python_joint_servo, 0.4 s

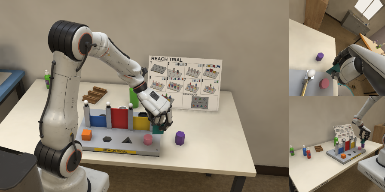R joints 9 14 119 -65 67 104, 510 -210 919, 3 -1 -100, -18 -98 1, 23, tips 21 43 176, 35 88 177, 8 85 177, -14 61 80, -31 60 72. Torso joints 505. Base. Camera -462 -430 1736, 80 24 -56, 30 -95 2
arm.servo_j([0.159, 0.246, 2.074, -1.132, 1.162, 1.811])
arm.gripper.move(0.023)
arm.move_thumb(0.021, 0.043, 0.176)
arm.move_index(0.035, 0.088, 0.177)
arm.move_middle(0.008, 0.085, 0.177)
arm.move_ring(-0.014, 0.061, 0.080)
arm.move_little(-0.031, 0.060, 0.072)
torso.move(0.505)
base.move(0.000, 0.000, 0.000)

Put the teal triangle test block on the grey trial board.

arm.servo_j([-0.046, 0.250, 2.105, -1.061, 1.318, 1.949])
arm.gripper.move(0.008)
arm.move_thumb(0.023, 0.072, 0.166)
arm.move_index(0.031, 0.071, 0.172)
arm.move_middle(0.008, 0.071, 0.171)
arm.move_ring(-0.014, 0.062, 0.079)
arm.move_little(-0.030, 0.059, 0.073)
